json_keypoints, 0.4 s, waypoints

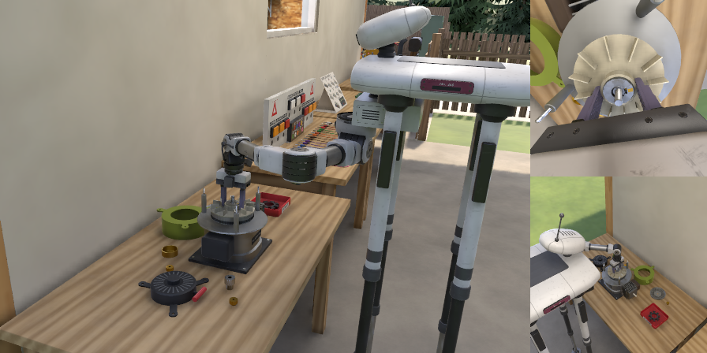R 623 136 188, 1 0 -100, -100 0 -1, 56. Base. Camera -17 1576 850, 32 -89 -33, -94 -35 3
{"arm": {"points": [621.3, 135.9, 307.8, 660.9, 136.7, 188.3, 584.6, 136.3, 187.4]}, "base": [0.0, 0.0, 0.000]}

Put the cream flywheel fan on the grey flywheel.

{"arm": {"points": [621.9, 137.0, 305.9, 666.9, 137.4, 186.2, 578.6, 135.8, 185.6]}, "base": [0.0, 0.4, 0.000]}
